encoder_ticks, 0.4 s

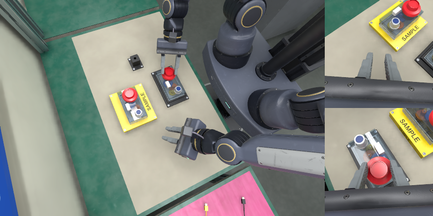R joints 14 20 -7 137 62 27 35, 348 -162 78, 28 58 -77, 90 -44 0, 43. L joints 1 27 9 124 85 5 50, 470 73 122, 46 -48 -74, -73 -69 0, 23. Torso joints 498. Camera 562 127 687, -19 -24 -95, -91 42 7
2208,2278,1968,3603,2757,2351,2445,43,2063,2357,2147,3454,3011,2106,2620,23,498

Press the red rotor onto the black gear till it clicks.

2174,2241,1946,3602,2696,2365,2525,48,2064,2357,2148,3454,3012,2106,2619,23,499
